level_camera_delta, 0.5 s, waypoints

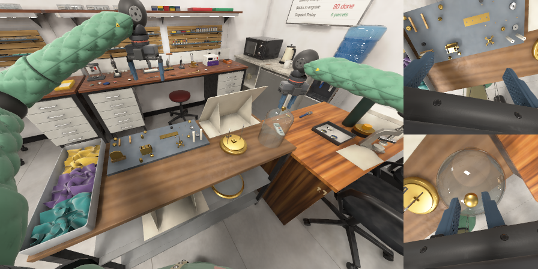R 431 354 622, 0 100 0, 100 0 -7, 34. L -232 205 610, 0 100 0, 100 0 -7, 110. Base. Head 4 41. Camera 601, 0 66 75, 100 0 0

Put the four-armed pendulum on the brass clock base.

R543426462500509500536 L561587472500501500424 B500500499
